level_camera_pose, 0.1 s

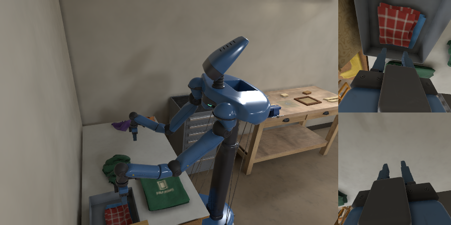R -270 1124 1582, 0 100 1, -24 -1 97, 35. L -231 1045 865, -1 100 -1, -32 0 95, 45. Base. Camera 1206, 1 48 88, 100 -3 0
R433781646500600501476499597035 L442761466499600499468500595045 B500500500

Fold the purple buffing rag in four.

L443760470499600500468500595045
